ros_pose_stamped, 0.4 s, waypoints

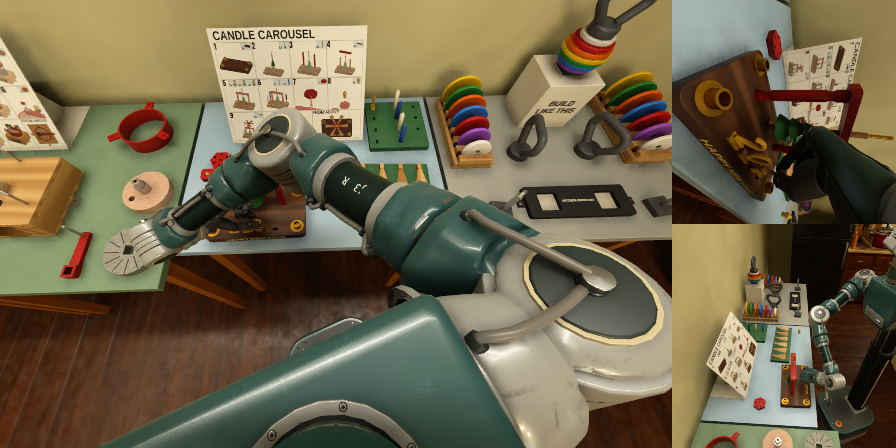R 452 49 897, -26 -68 -68, 92 -39 3, 0, tips 15 38 124, 17 52 125, 7 44 71, -10 41 64, -21 40 58. Base. Camera 109 -24 1499, 38 -17 -91, -40 -92 0
pose: {position: {x: 0.4520, y: 0.0492, z: 0.8968}, orientation: {x: 0.768, y: 0.501, z: -0.323, w: 0.233}}
gripper: {position: 0.0000}
thumb: {thumb_x: 0.0153, thumb_y: 0.0384, thumb_z: 0.1241}
index: {index_x: 0.0166, index_y: 0.0519, index_z: 0.1253}
middle: {middle_x: 0.0067, middle_y: 0.0440, middle_z: 0.0714}
ring: {ring_x: -0.0100, ring_y: 0.0406, ring_z: 0.0635}
little: {little_x: -0.0215, little_y: 0.0396, little_z: 0.0577}
base: {forward: 0.0000, left: 0.0000, turn_left: 0.000}

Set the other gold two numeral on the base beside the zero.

pose: {position: {x: 0.4521, y: 0.0388, z: 0.8951}, orientation: {x: 0.738, y: 0.512, z: -0.331, w: 0.291}}
thumb: {thumb_x: 0.0151, thumb_y: 0.0389, thumb_z: 0.1238}
index: {index_x: 0.0164, index_y: 0.0510, index_z: 0.1253}
middle: {middle_x: 0.0067, middle_y: 0.0440, middle_z: 0.0721}
ring: {ring_x: -0.0101, ring_y: 0.0408, ring_z: 0.0641}
little: {little_x: -0.0212, little_y: 0.0396, little_z: 0.0577}
base: {forward: 0.0000, left: -0.0002, turn_left: 0.000}
